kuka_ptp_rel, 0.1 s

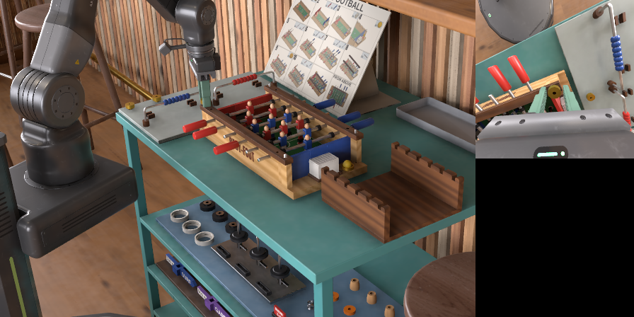R joints -1 37 101 0 42 -142, 483 -56 112, 0 0 -100, 61 80 0, 33. Torso joints 423. Base. Camera -849 -1341 897, 66 59 -46, 64 -77 -7

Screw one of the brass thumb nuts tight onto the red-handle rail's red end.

PTP_REL {A1 0.03, A2 -0.08, A3 0.10, A4 0.10, A5 -0.19, A6 -6.90}
GRIP(0.0)
